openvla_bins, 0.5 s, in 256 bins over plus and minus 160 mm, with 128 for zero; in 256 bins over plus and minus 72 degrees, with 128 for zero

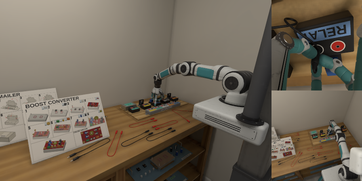R 214 102 1528, 0 91 41, -84 -23 49, 7, tips 0 -13 132, 102 -33 139, 6 8 132, -7 9 130, -105 -34 136. Base. Camera 570, 4 -96 -28

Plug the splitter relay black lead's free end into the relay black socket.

129 114 124 128 128 128 0 128 127 129 124 130 131 128 128 129 128 128 129 136 130 132 128 128 128
